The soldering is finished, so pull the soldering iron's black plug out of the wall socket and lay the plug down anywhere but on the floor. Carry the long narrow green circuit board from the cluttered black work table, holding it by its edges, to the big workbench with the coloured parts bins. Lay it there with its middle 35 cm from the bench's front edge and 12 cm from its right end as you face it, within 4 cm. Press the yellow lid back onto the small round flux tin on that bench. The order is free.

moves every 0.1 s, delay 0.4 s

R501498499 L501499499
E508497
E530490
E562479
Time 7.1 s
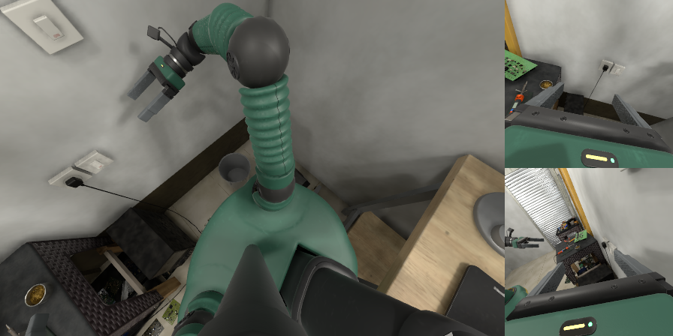C569 R417599336426533442444516581110e504546314 L380612200443549566571490569110e472538195 E438569

E595468
E622459
E640453
E646451
E641453
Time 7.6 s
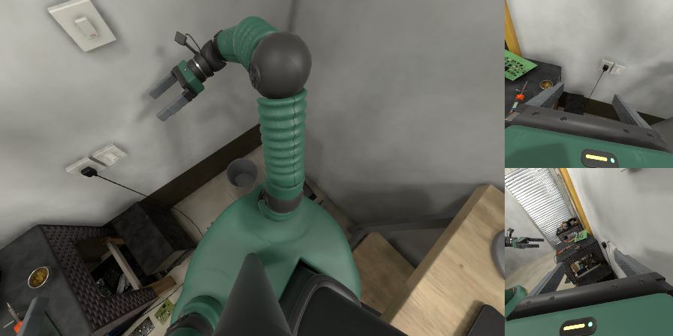C566 R433600347418533454457516589110e516546311 L376613219454549574581489557110e466539200 E447566

E624458
R500499499 E597467
E562479
hold
hold
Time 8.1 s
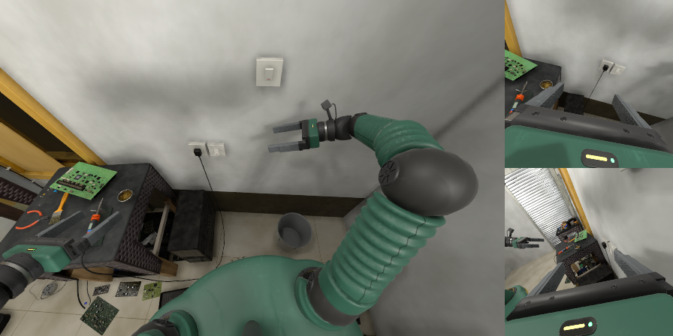C552 R527604359408533522529516594110e564551277 L398617304517549586599489487110e451543229 E490551

hold
hold
hold
hold
L507502506499500502460
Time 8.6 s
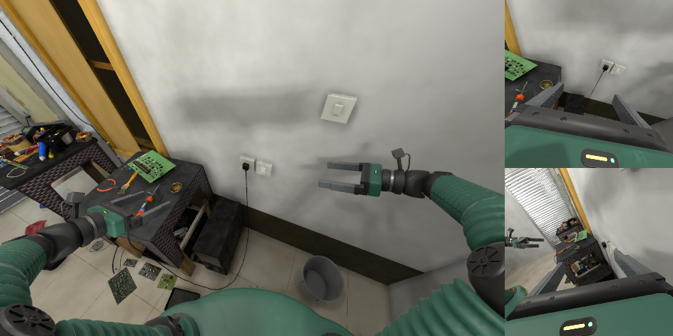C546 R561606346418533547554516583110e574552257 L422619329540549578591489460110e452545242 E506546

L515507514497500505460
L522511523494500508463
L528514528493500510500
L534517529492500511500
L537520528492500512500
L537521529491499512500
L536520531491499512500
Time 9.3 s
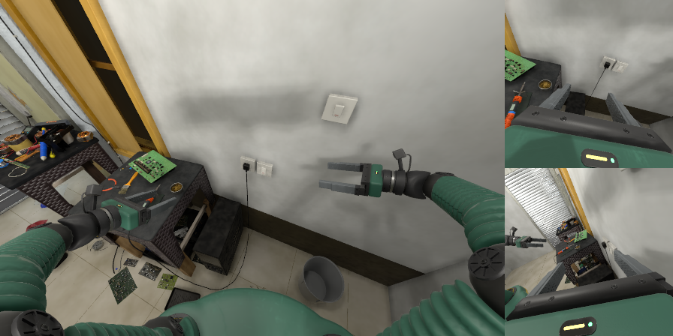C546 R561606346418533547554516583110e574552257 L428622335537555575591493460074e455545241 E506546

L535519532493500512500
L535519532494500511500
L535519533497500509500
L536518534501500505500
L537520534507501500500
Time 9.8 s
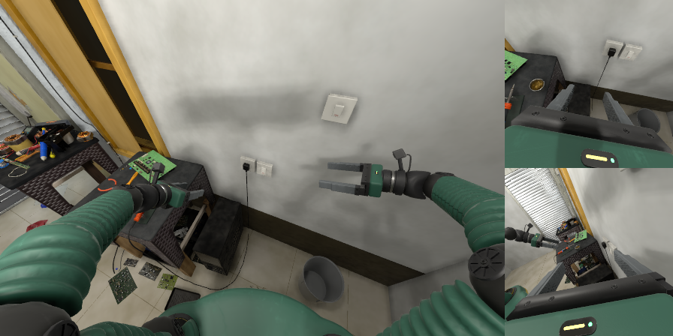C546 R561606346418533547554516583110e573552257 L446633351524573564591506460066e455545244 E506546

L536522532511501496500
L528520526514501493500
L521515520516501491500e459520535
L514510515517501489500e453525532
L512507511517502488500e452531531
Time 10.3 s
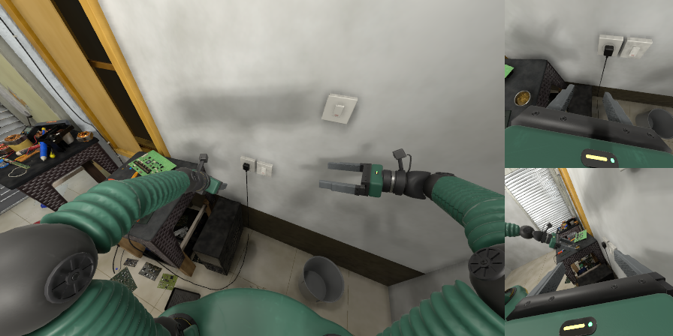C546 R561606346418533547554516583110e573552256 L465644369515577563590516459066e447548262 E506546

L510506509517502488500e453536531
L508506508516502488500e457542531
L508506508516502488500e461548531
L509506508516502488500e466553530
L509506508516502488500e472557529
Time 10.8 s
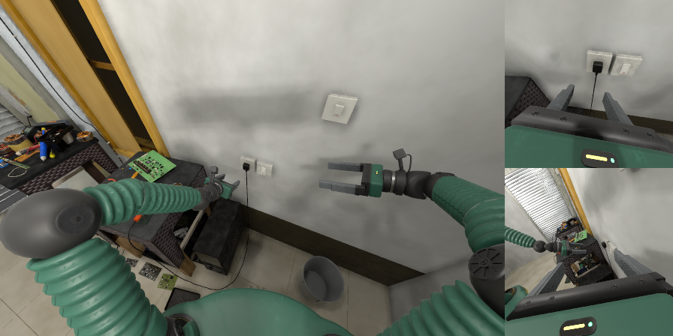C546 R561606345418533547554516583110e573552256 L477653379527554580591513461066e429558280 E506546

L509506509516502488500e479558526
L510506512514501489500e488554523
L511505515511501492500
L509502515507501495500
L507500513
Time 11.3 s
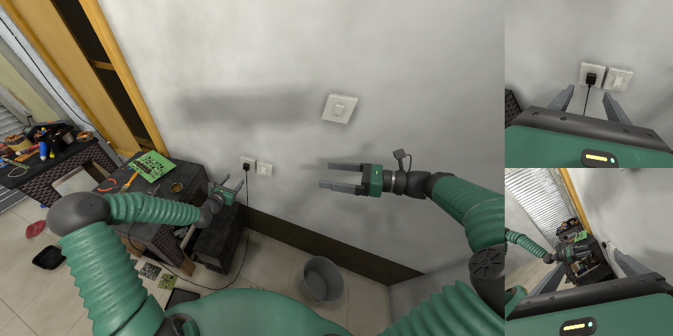C546 R561606345418533547554516583110e574552256 L482656384538523590592505460066e411583295 E506546

L504498507
L501498502
hold
hold
hold
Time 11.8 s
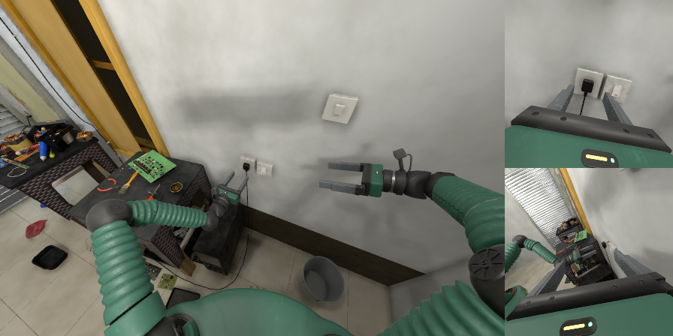C546 R561606345418533547554516583110e574552256 L487659391541503591591500459066e409602303 E506546

hold
hold
L500497498
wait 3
L504500509500500500488
L508502519
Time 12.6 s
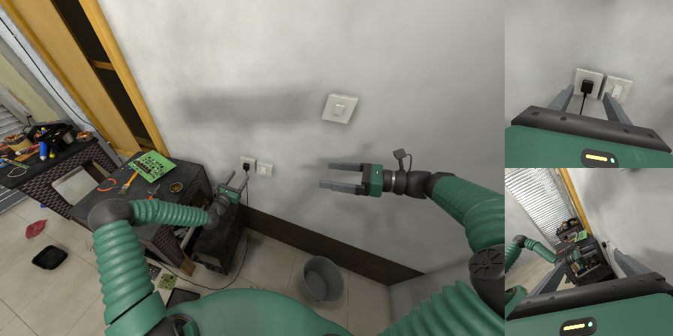C546 R561606345418533547554516583110e574552256 L487658392541503591591500459066e409602304 E506546

L510504524500500501500
L510504525
L509502521
L507500516499499500500
L505499512
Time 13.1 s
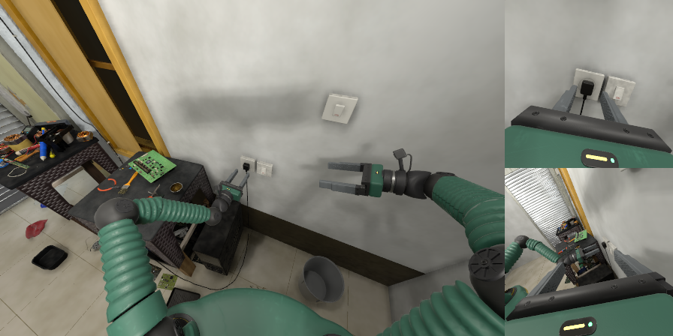C546 R561606345418533547554516583110e574552256 L489659397541503591591500459054e411603306 E506546

L504499510
L502499506
hold
L500498499
L500498499500500500460
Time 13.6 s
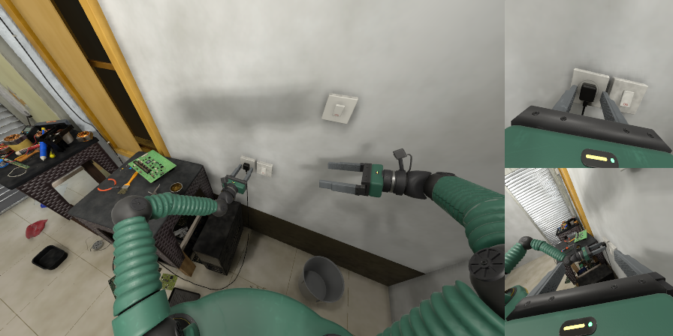C546 R561606345418533547554516583110e573552256 L493661407540504591591500460054e417607310 E506546

L500498499500500500460
L499499499500500500460
L500498499500500500463
hold
hold
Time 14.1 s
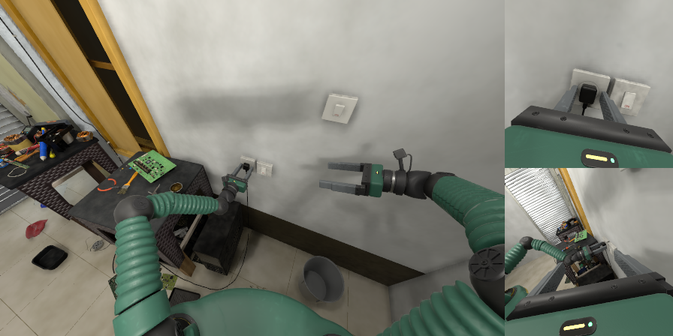C546 R561606345418533547554516583110e573552256 L494661408540504591592500460051e418608310 E506546

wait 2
L499499492
L497499486
L495499480
L493499476
L491499473e489492492
L487498475e489490491
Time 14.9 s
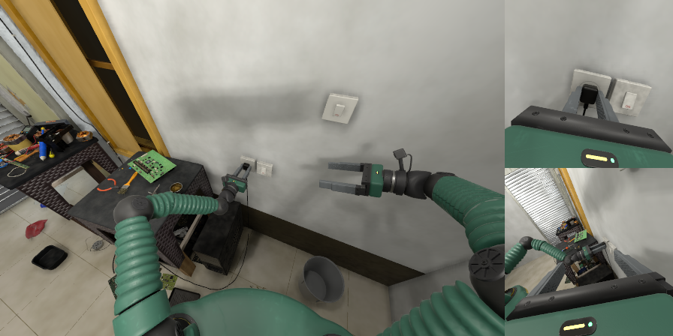C546 R561606345418533547554517583110e573552255 L493661407540504592592500460033e418607309 E506546

L480500480498497499500
L473500487495493499500
L467500498492489498500
L465500508490486498500
L465501512489485498500
